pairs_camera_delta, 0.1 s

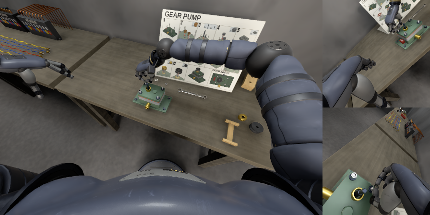R -85 -139 606, 0 53 85, -93 -31 19, 3, tips 18 34 106, 18 58 108, 7 45 62, -10 43 56, -22 42 51. L -391 -84 418, 0 52 85, -52 73 -45, 96, tips 15 12 123, 21 -106 124, 4 -106 125, -13 -107 122, -28 -104 102. Base. Head 1 58. Camera 1405, 0 -52 -85

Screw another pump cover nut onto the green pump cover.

R: position x=+1 y=+2 z=+4 rotation rx=-0.1 ry=-0.3 rz=+0.2 grip=-2 thumb thumb_x=+0 thumb_y=+6 thumb_z=-3 index index_x=+1 index_y=-7 index_z=-3 middle middle_x=+0 middle_y=+0 middle_z=+0 ring ring_x=+0 ring_y=+0 ring_z=+0 little little_x=+0 little_y=+0 little_z=+0 | L: position x=+0 y=+0 z=+0 | base forward=+0 left=+0 turn_left=+0.0
